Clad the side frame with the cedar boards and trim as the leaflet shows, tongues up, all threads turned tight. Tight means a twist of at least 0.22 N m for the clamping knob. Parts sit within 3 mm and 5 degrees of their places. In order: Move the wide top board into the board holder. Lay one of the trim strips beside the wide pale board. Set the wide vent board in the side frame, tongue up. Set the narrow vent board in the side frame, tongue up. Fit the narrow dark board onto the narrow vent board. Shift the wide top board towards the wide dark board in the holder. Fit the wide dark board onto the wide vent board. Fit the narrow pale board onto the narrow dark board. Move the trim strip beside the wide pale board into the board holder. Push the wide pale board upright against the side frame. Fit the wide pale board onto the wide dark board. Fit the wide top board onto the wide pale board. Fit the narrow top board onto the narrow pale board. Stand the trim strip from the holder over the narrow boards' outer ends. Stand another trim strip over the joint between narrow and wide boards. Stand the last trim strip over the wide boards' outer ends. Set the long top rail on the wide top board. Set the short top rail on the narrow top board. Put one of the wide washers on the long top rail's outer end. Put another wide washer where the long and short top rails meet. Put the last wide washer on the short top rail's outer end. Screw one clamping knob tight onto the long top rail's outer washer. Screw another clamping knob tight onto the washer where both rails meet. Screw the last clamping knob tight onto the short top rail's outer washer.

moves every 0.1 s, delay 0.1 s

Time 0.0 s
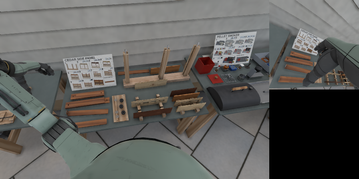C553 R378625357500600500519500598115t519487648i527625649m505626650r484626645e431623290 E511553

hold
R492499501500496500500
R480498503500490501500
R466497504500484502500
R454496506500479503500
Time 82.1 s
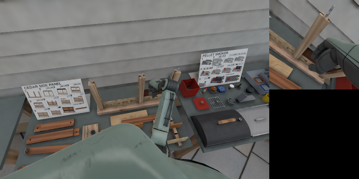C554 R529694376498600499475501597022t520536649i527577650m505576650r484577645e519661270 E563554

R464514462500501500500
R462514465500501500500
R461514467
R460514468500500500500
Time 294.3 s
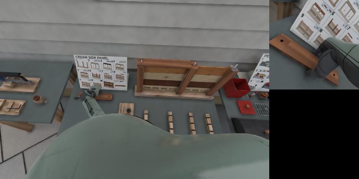C560 R417748377499600500506500600042t519514649i519597650m508552590r487549579e465652284 E476560

Rt500504500i500495500
Rt500504500i500495500
Rt500499500i501500500
R500500500500500499500t501506499i501494499m500500499r500500499
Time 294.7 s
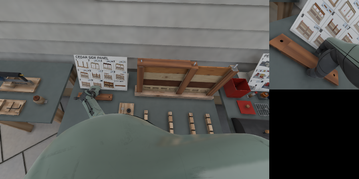C560 R417748377499600500506500600035t519518649i519592650m508552590r487549579e465652284 E476560

Rt501513498i501487498m500500496r500500496
Rt501518497i502482497
Rm500500496r500500496
Rt501518497i502481497m500500496r500500497
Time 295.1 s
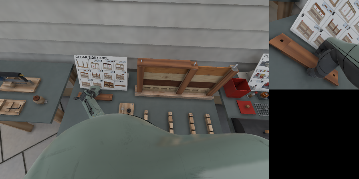C560 R417748377500600500506500600033t520520649i520591650m508552585r487549575e465652284 E476560

R500499500m500500496r500500497
R500495500m500500496r500500497
R500489500m500500496r500501497
R501480500
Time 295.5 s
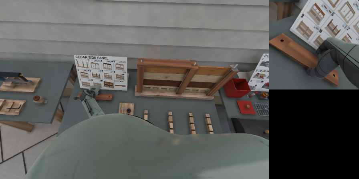C560 R418747377500600500506500600033t520520649i519591650m508553581r487549572e466653284 E476560

R505471499m500500497r500501497
R514468497
R523469496m500501498r500501498
R532470495
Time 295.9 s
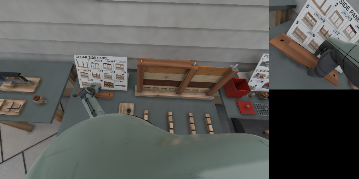C560 R422734376500600500506500600033t520520649i519591650m508553577r487550569e471656278 E476560

R540472493
R546474492
R549475491
R549475491
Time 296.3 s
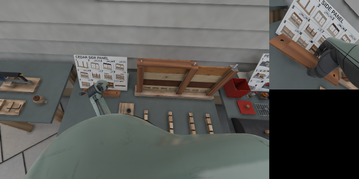C560 R442721372499600500506500600033t520520649i519591650m508554576r487551568e484662265 E476560

R549476491
R548475491
R548474491
R548473491
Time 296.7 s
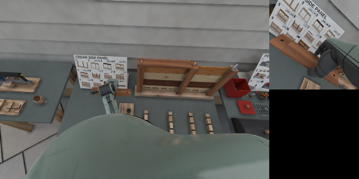C560 R463709368499600501506499600033t520520649i519591650m508554576r487551568e491664256 E476560

R547473492
R547472492
R548473493
R548473493
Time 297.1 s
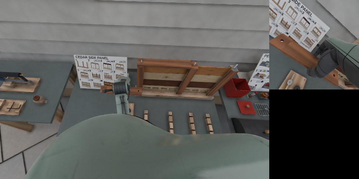C560 R481699364499600501506499600033t520520649i519591650m508554576r487551568e493665252 E476560

R548474494
R549474494
R549474495500500499500
R549474496
